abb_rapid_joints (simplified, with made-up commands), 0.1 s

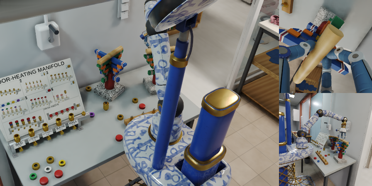R joints 10 32 -29 78 7 77 -20, 482 -270 1017, -13 -9 -99, 95 -29 -10, 19, tips 0 -29 146, 2 9 142, -10 9 141. Torso joints 491. Base. Camera -596 801 1964, 56 -52 -64, -62 -78 9
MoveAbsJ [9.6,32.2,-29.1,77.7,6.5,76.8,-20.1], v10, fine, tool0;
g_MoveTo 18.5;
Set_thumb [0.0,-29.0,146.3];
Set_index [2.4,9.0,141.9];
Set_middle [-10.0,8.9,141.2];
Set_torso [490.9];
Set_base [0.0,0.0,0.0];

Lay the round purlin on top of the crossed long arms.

MoveAbsJ [9.2,32.0,-29.3,78.3,6.1,76.3,-19.7], v30, fine, tool0;
g_MoveTo 3.7;
Set_thumb [0.0,-10.4,139.0];
Set_index [-3.6,-6.9,134.9];
Set_middle [-2.0,1.9,136.2];
